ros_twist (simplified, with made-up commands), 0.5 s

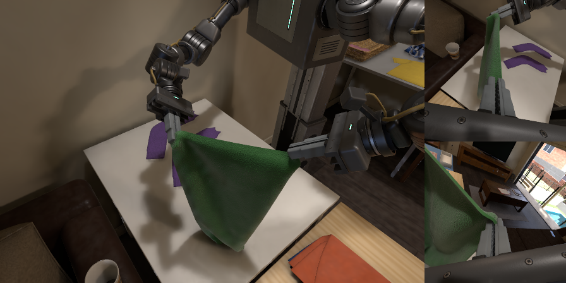R 597 302 1229, 24 93 -27, 77 -1 64, 3. L 411 491 1284, 47 -62 -63, -79 -61 2, 4. Base. Camera 702 740 1627, -31 -67 -68, -91 42 0

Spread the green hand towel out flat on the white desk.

right_twist: {linear: {x: 0.053, y: 0.018, z: 0.086}, angular: {x: 0.11, y: -0.11, z: -0.12}}
right_gripper: {position: 0.000}
left_twist: {linear: {x: -0.003, y: 0.054, z: 0.006}, angular: {x: -0.02, y: -0.04, z: -0.01}}
left_gripper: {position: 0.006}
cmd_vel: {linear: {x: 0.000, y: 0.000}, angular: {z: 0.000}}
